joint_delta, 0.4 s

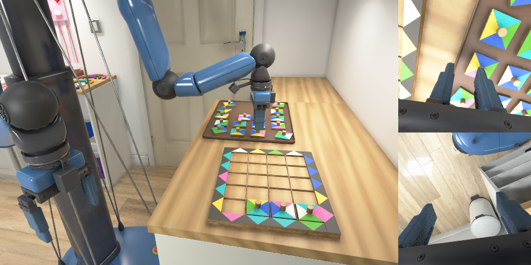R joints 8 -26 140 0 -114 -8, 258 -239 84, 0 0 -100, 0 100 0, 94. L joints 20 7 105 0 -113 5, 446 348 63, 0 0 -100, -42 91 0, 33. Torso joints 691. Base. Camera 672 -436 430, -46 77 -44, 87 48 -5

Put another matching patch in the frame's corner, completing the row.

L546499474495528452500 B500500500
